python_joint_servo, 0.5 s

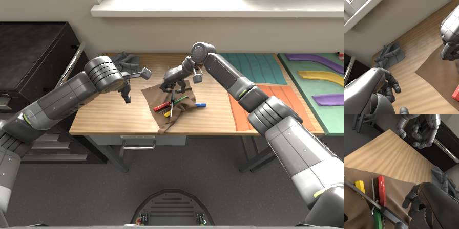R joints 65 11 -54 58 80 -73 -53, 570 -3 820, 0 0 -100, 8 100 0, 16, tips 17 25 106, 17 69 108, 6 44 74, -10 40 66, -21 39 60. L joints 57 39 -55 115 32 -95 66, 500 170 882, 0 -1 -100, -99 -17 0, 16, tips 17 -25 106, 17 -69 108, 6 -44 74, -10 -40 66, -22 -39 59. Torso joints 261. Base. Head 0 52. Camera 101 1 1338, 56 0 -83, 0 -100 0
right.servo_j([1.137, 0.197, -0.949, 1.012, 1.393, -1.277, -0.925])
right.gripper.move(0.016)
right.move_thumb(0.017, 0.025, 0.106)
right.move_index(0.017, 0.069, 0.108)
right.move_middle(0.006, 0.044, 0.074)
right.move_ring(-0.010, 0.040, 0.066)
right.move_little(-0.021, 0.039, 0.060)
left.servo_j([0.992, 0.686, -0.968, 2.010, 0.562, -1.658, 1.144])
left.gripper.move(0.016)
left.move_thumb(0.017, -0.025, 0.106)
left.move_index(0.017, -0.069, 0.108)
left.move_middle(0.006, -0.044, 0.074)
left.move_ring(-0.010, -0.040, 0.066)
left.move_little(-0.022, -0.039, 0.059)
torso.move(0.261)
base.move(0.000, 0.000, 0.000)
head.move(0.000, 0.907)

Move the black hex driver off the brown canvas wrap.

right.servo_j([1.114, 0.176, -0.950, 0.951, 1.386, -1.246, -0.979])
right.gripper.move(0.017)
right.move_thumb(0.017, 0.024, 0.106)
left.move_middle(0.006, -0.044, 0.075)
left.move_little(-0.021, -0.039, 0.059)
head.move(-0.002, 0.906)
